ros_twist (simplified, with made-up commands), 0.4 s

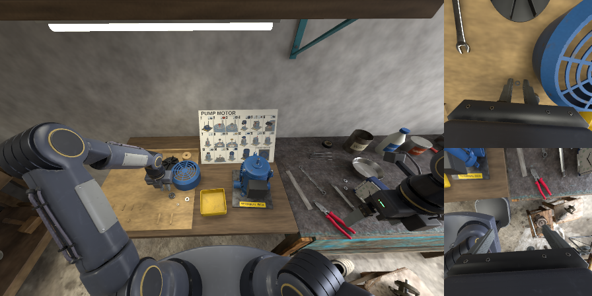R 173 -380 1172, 0 0 -100, 0 -100 0, 104. L 441 266 884, 0 0 -100, 0 -100 0, 21. Base. Camera 51 -3 1575, 69 -2 -73, -3 -100 0

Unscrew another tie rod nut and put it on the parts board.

right_twist: {linear: {x: 0.001, y: 0.000, z: 0.000}, angular: {x: 0.00, y: 0.00, z: 0.00}}
right_gripper: {position: 0.104}
left_twist: {linear: {x: 0.003, y: 0.000, z: 0.064}, angular: {x: 0.00, y: 0.00, z: 0.00}}
left_gripper: {position: 0.021}
cmd_vel: {linear: {x: 0.000, y: 0.000}, angular: {z: 0.000}}
